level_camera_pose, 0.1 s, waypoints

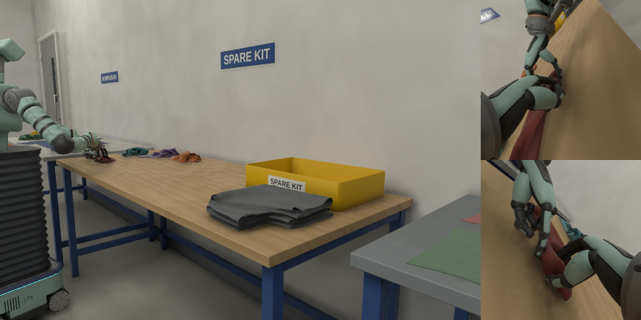R -823 330 2061, 3 96 29, 11 -29 95, 39, tips 13 14 104, 18 66 105, 4 66 105. L -912 342 2082, 18 98 -6, -94 19 28, 0, tips 28 -65 79, 24 -92 102, 5 -33 53. Base. Camera 349, 0 16 99, 100 0 0
R294582765503596529511471595039t500500500i500500500m500500500 L272586771518598494406519528000t500500500i500500500m500500500 B500500500

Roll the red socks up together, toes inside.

R294583765503596529511471595043t499497501i500498500m500498500
